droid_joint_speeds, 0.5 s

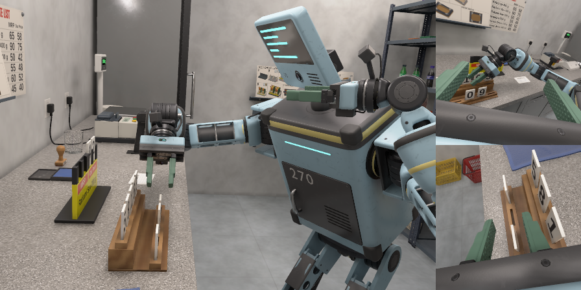R joints 104 36 -59 99 -97 64 -2, 600 -67 144, 38 65 -66, 87 -50 0, 40. L joints 89 49 -6 134 -80 62 18, 381 150 381, 41 -91 -7, -91 -41 5, 110. Torso joints 395. Base. Camera 1037 735 439, -59 -78 -21, -81 59 7

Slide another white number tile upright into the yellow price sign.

[-0.04, 0.00, -0.01, 0.00, -0.02, -0.04, -0.01, 0.64, 0.00, 0.00, 0.00, 0.00, 0.00, 0.00, 0.00, 0.00, 0.000, 0.000, 0.000, 0.000]
